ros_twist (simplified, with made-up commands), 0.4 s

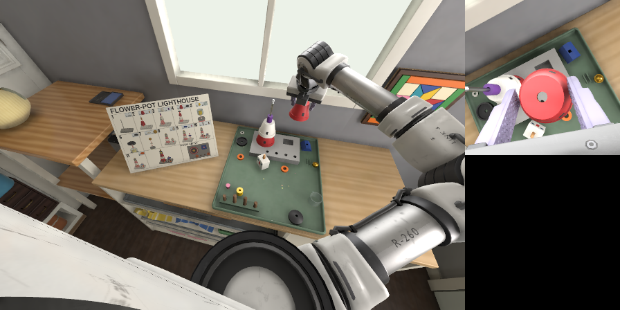R 842 -43 316, 49 -10 -86, -17 -98 1, 55. Base. Camera 242 24 697, 60 20 -78, 32 -95 0

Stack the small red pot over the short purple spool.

twist: {linear: {x: 0.097, y: 0.177, z: 0.075}, angular: {x: 0.01, y: 0.00, z: -0.49}}
gripper: {position: 0.045}
cmd_vel: {linear: {x: 0.000, y: 0.000}, angular: {z: 0.000}}
